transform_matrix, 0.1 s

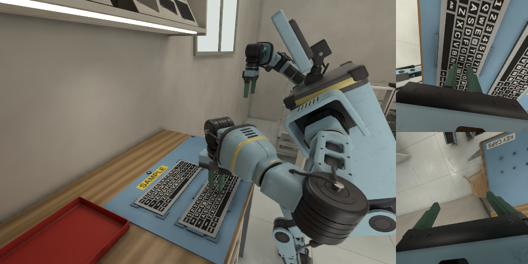R 424 -80 251, 0 0 -100, 0 100 0, 110. L 353 452 38, 0 0 -100, 100 8 0, 22. Base. Camera 144 928 462, 47 -79 -40, -86 -51 1
right matrix: -1.000 0.000 0.000 0.424 0.000 1.000 0.000 -0.080 0.000 0.000 -1.000 0.251; gripper: 0.110
left matrix: -0.081 0.997 0.000 0.353 0.997 0.081 -0.004 0.452 -0.004 -0.001 -1.000 0.038; gripper: 0.022
base: 0.000 0.000 0.000

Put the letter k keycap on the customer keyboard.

right matrix: -1.000 0.000 0.000 0.425 0.000 1.000 0.000 -0.080 0.000 0.000 -1.000 0.251
left matrix: -0.038 0.999 0.000 0.382 0.999 0.038 -0.004 0.456 -0.004 -0.001 -1.000 0.047
